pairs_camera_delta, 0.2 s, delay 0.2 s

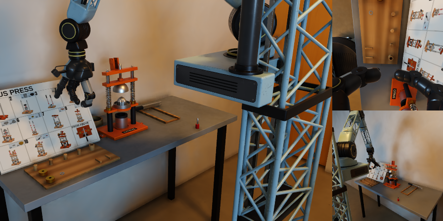R -322 -23 1261, -2 94 34, -70 -25 66, 24, tips 0 -24 158, 30 125 157, 0 23 160, -30 125 157. Base. Camera 629, 1 -94 -34

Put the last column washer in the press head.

position x=-26 y=+73 z=-65 rotation rx=+0.0 ry=-0.3 rz=+0.2 grip=+1 thumb thumb_x=+0 thumb_y=+0 thumb_z=+0 index index_x=+0 index_y=+1 index_z=+0 middle middle_x=+0 middle_y=+0 middle_z=+0 ring ring_x=+0 ring_y=+0 ring_z=+0
